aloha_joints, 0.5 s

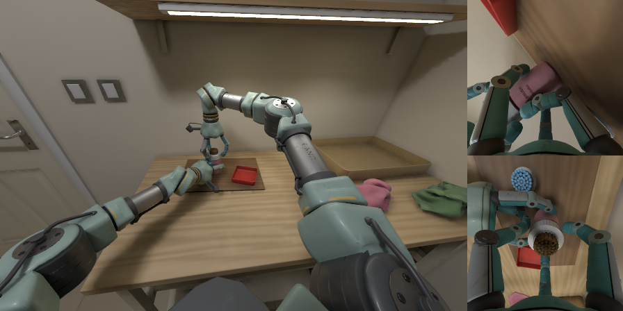R joints 111 38 -110 59 -110 113 -129, 605 -363 105, 0 0 -100, 35 -94 0, 63, tips 0 -40 146, 34 20 146, -34 20 146. L joints 82 -15 -95 58 -136 26 -149, 597 -352 33, 45 -79 -42, -20 37 -91, 55, tips 0 -28 100, 34 -18 153, -35 -18 153. Torso joints 245. Base. Head -39 31. Camera 96 -59 454, 66 -54 -52, -63 -77 0
[1.430, -0.263, -1.656, 1.014, -2.366, 0.449, -2.608, 0.38, 0.000, -0.028, 0.100, 0.034, -0.018, 0.153, -0.035, -0.018, 0.153, 1.945, 0.669, -1.928, 1.033, -1.914, 1.975, -2.258, 0.44, 0.000, -0.040, 0.146, 0.034, 0.020, 0.146, -0.034, 0.020, 0.146, 0.245, 0.000, 0.000, 0.000, -0.685, 0.545]

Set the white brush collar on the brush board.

[1.430, -0.266, -1.661, 1.008, -2.356, 0.449, -2.613, 0.28, 0.000, -0.028, 0.100, 0.020, -0.013, 0.150, -0.020, -0.013, 0.151, 1.905, 0.677, -1.839, 1.027, -2.004, 2.035, -1.076, 0.45, 0.000, -0.040, 0.146, 0.034, 0.020, 0.146, -0.034, 0.020, 0.146, 0.245, 0.000, 0.000, 0.000, -0.685, 0.544]
